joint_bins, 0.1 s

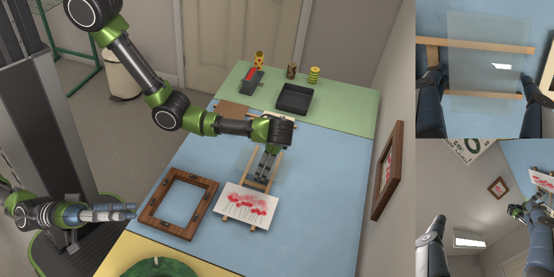R joints -9 -21 126 -32 16 -99, 508 -51 1044, 69 72 -3, -47 42 -78, 126, tips 0 -79 143, 12 78 144, -12 78 144. L joints 24 27 71 -42 -102 -105, 522 496 781, -17 -6 -98, -34 94 0, 126, tips 0 76 144, 12 -73 146, -12 -73 146. Torso joints 565. Base. Camera 957 -265 1722, -49 52 -69, 73 68 0

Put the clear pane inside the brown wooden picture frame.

128 128 128 128 128 128 255 128 128 128 128 128 128 128 128 128 128 128 128 128 128 128 253 128 126 128 128 129 128 128 129 128 128 128 128 128
